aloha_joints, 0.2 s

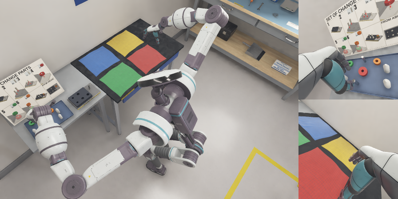R joints 47 137 -41 115 -29 19 152, 544 -630 959, 0 0 -100, 100 0 0, 119, tips 21 -14 152, 30 130 154, 6 130 155. L joints 114 70 -66 104 63 -76 46, 790 449 932, 0 -1 -100, -98 -22 0, 37, tips 21 -30 153, 30 -87 154, 6 -87 154. Torso joints 275. Base. Camera -53 646 2158, 21 -50 -84, -87 -48 7
[1.987, 1.226, -1.150, 1.823, 1.093, -1.334, 0.807, 0.31, 0.021, -0.030, 0.153, 0.030, -0.087, 0.154, 0.006, -0.087, 0.154, 0.817, 2.395, -0.719, 2.003, -0.511, 0.336, 2.653, 1.00, 0.021, -0.014, 0.152, 0.030, 0.130, 0.154, 0.006, 0.130, 0.155, 0.275, 0.000, 0.000, 0.000]

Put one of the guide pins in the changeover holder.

[1.977, 1.233, -1.149, 1.817, 1.089, -1.319, 0.800, 0.31, 0.021, -0.030, 0.153, 0.030, -0.087, 0.155, 0.005, -0.087, 0.154, 0.816, 2.396, -0.718, 2.002, -0.512, 0.336, 2.653, 1.00, 0.021, -0.014, 0.152, 0.030, 0.130, 0.154, 0.006, 0.130, 0.155, 0.276, 0.000, 0.000, 0.000]
